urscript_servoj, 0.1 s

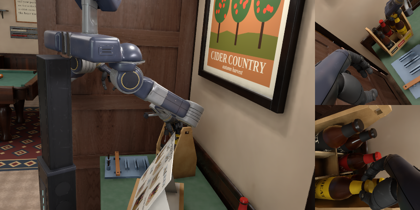R joints 15 60 -100 85 15 -71 51, 523 -7 229, 21 -35 -91, 87 49 2, 17, tips 15 31 123, 23 62 125, 11 65 125, -10 43 56, -22 42 51. L joints 107 56 -56 121 91 -100 -24, 304 363 442, 0 -1 -100, -87 50 0, 31, tips 15 -24 125, 24 -70 125, 7 -70 125, -10 -40 66, -22 -39 59. Torso joints 795. Base. Camera -406 -1053 788, 58 77 -27, 81 -59 6
servoj([0.2589, 1.0531, -1.7437, 1.4872, 0.2696, -1.2448, 0.8887]) # right
rq_move(210) # right
set_thumb([0.015, 0.031, 0.123]) # right
set_index([0.023, 0.062, 0.125]) # right
set_middle([0.011, 0.065, 0.125]) # right
set_ring([-0.010, 0.043, 0.056]) # right
set_little([-0.022, 0.042, 0.051]) # right
servoj([1.8601, 0.9825, -0.9788, 2.1137, 1.5932, -1.7493, -0.4153]) # left
rq_move(172) # left
set_thumb([0.015, -0.024, 0.125]) # left
set_index([0.024, -0.070, 0.125]) # left
set_middle([0.007, -0.070, 0.125]) # left
set_ring([-0.010, -0.040, 0.066]) # left
set_little([-0.022, -0.039, 0.059]) # left
set_torso([0.795])
set_base([0.000, 0.000, 0.0000])

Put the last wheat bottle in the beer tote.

servoj([0.2731, 1.0455, -1.7537, 1.5039, 0.2594, -1.2504, 0.8928]) # right
rq_move(255) # right
set_thumb([0.022, 0.069, 0.104]) # right
set_index([0.021, 0.045, 0.117]) # right
set_middle([0.005, 0.043, 0.113]) # right
set_little([-0.021, 0.042, 0.051]) # right
rq_move(173) # left
set_middle([0.007, -0.069, 0.125]) # left
set_little([-0.021, -0.039, 0.059]) # left
